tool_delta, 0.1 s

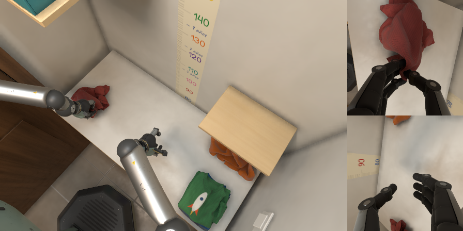R -68 982 251, 31 86 40, -24 47 -85, 35, tips 0 -27 145, 23 26 147, 0 26 146, -23 26 147. L -416 1061 438, 10 93 36, 60 -34 72, 1, tips 0 5 142, 23 -3 144, 0 -13 147, -23 -2 144. Base. Camera 1176, 1 94 35, 100 -1 0

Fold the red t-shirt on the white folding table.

R500500500t500500500i500499500m500500500r500499500 L491504488500500500499t500491496i500501499m500512496r500500500 B500500500
